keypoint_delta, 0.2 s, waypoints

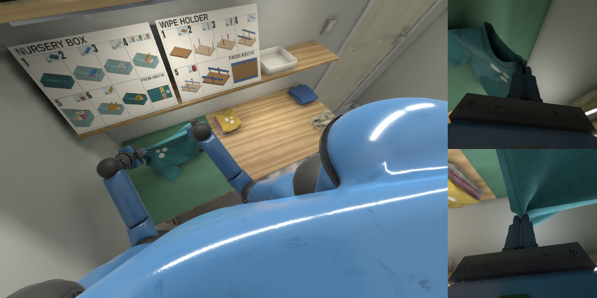R -158 635 489, -32 70 64, -90 -1 -44, 4. L -402 651 357, -1 71 70, -36 -65 66, 4. Base. Camera 856, 0 87 49, 100 0 0

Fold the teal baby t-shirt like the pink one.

R503474496504499503496499500 L501477499502501498498495504 B500499500
